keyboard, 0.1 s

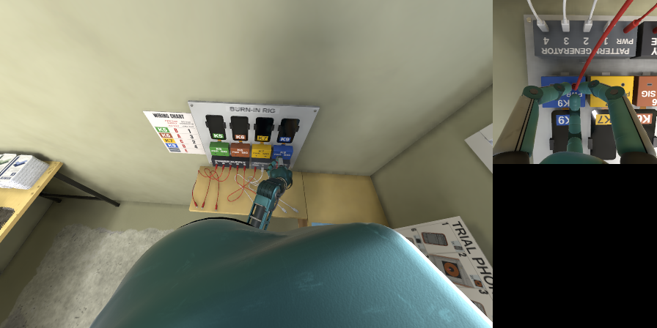R 145 641 421, 4 38 93, -86 -47 23, 12, tips 0 -15 151, 13 8 151, -10 6 148. Base. Head -30 57. Camera 855, 0 84 54, 100 0 0

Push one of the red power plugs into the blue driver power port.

> r4 s6 z4 thumb 0 -2 1 middle -2 1 2
